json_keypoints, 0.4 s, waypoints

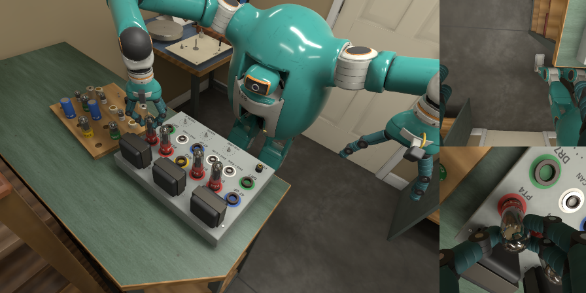R 478 -164 139, -1 2 -100, -71 71 3, 19, tips 0 -19 144, 12 19 146, -12 15 145. L 343 401 272, 0 0 -100, 0 -100 0, 126, tips 0 75 145, 12 -74 147, -12 -74 147. Base. Camera 824 298 650, -59 -35 -73, -61 79 11
{"right": {"points": [479.9, -166.6, 258.9, 491.7, -177.3, 138.4, 464.5, -149.9, 139.5], "thumb": [0.0, -18.8, 144.0], "index": [11.5, 18.7, 145.9], "middle": [-11.5, 15.1, 145.1]}, "left": {"points": [343.5, 401.0, 392.3, 343.2, 327.8, 272.4, 343.0, 473.9, 272.3], "thumb": [0.0, 75.1, 145.4], "index": [11.5, -74.0, 146.6], "middle": [-11.5, -74.0, 146.6]}, "base": [0.0, 0.0, 0.000]}

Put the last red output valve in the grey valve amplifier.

{"right": {"points": [479.3, -166.9, 260.3, 493.1, -179.4, 139.7, 462.1, -148.3, 140.9], "thumb": [0.0, -22.2, 144.3], "index": [11.5, 22.0, 146.4], "middle": [-11.5, 18.4, 145.6]}, "left": {"points": [342.6, 401.0, 392.8, 342.4, 327.8, 272.8, 342.2, 473.9, 272.8]}}
